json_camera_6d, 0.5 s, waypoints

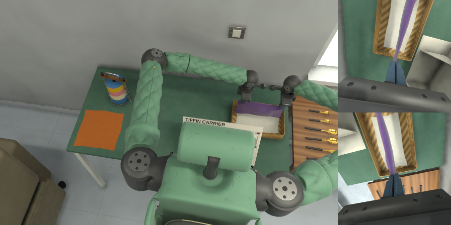R 622 -37 1683, 4 51 86, 18 -85 49, 2. L 418 -65 1709, 4 51 86, -18 85 -50, 2. Base. Camera 1672, -5 -51 -86
{"right": {"position": [0.622, -0.037, 1.683], "rotation": [-0.983, -0.135, 0.127, 0.181, -0.852, 0.491], "gripper": 0.002}, "left": {"position": [0.418, -0.065, 1.709], "rotation": [0.983, 0.131, -0.128, -0.178, 0.849, -0.497], "gripper": 0.002}, "base": [0.000, 0.000, 0.000]}

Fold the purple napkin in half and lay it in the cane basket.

{"right": {"position": [0.623, -0.008, 1.688], "rotation": [-0.982, -0.134, 0.130, 0.181, -0.853, 0.490], "gripper": 0.003}, "left": {"position": [0.419, -0.036, 1.714], "rotation": [0.983, 0.130, -0.131, -0.178, 0.850, -0.496], "gripper": 0.005}, "base": [0.000, 0.000, 0.000]}
